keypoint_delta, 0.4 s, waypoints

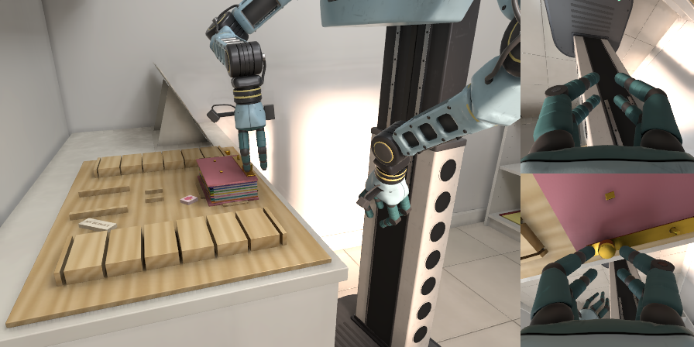R -16 256 779, 9 100 1, -2 0 100, 31, tips 19 -24 131, 19 24 131, -19 23 131, -19 -23 131. L 275 381 758, 11 88 45, -62 -29 72, 19, tips 19 18 131, 19 -18 131, -19 -18 131, -19 18 131. Base. Camera 1140, -1 34 94, 100 2 0

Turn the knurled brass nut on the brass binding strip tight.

R497500506527500548447500489t500499500i500500500m500500500r500500500 L500500500497499503503501497t500500500i500500500m500500500r500500499 B500500500
